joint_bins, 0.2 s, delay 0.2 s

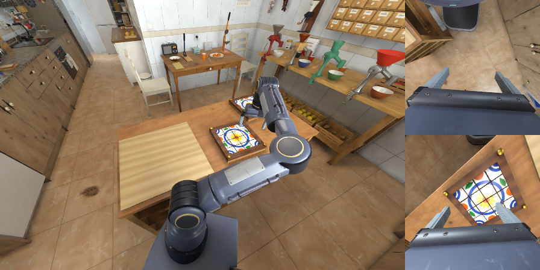R joints -17 -56 -69 68 -66 99 5, -169 -648 175, 0 0 -100, 100 5 0, 109. L joints -22 10 -1 83 -19 94 21, 404 183 324, 0 0 -100, 0 100 0, 110. Torso joints 513. Base. Head -79 47. Camera -14 -80 667, 13 -67 -73, -98 -20 0

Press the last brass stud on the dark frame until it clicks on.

128 128 128 128 128 128 128 255 128 128 128 128 128 128 128 255 128 128 128 128 128 128
